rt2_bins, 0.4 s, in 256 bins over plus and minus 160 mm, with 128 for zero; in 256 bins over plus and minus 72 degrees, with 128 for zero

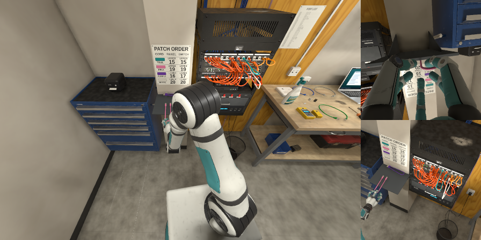R 616 155 989, 98 -3 -20, 19 49 85, 39, tips 0 -27 146, 26 -9 147, 16 23 147, -16 22 147, -26 -9 147. Base. Camera 21 176 1622, 68 -10 -73, -15 -99 0

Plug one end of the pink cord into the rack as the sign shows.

0 161 126 126 128 128 128 192 128 128 128 128 128 128 128 128 128 128 128 128 128 128 128 128 128 128
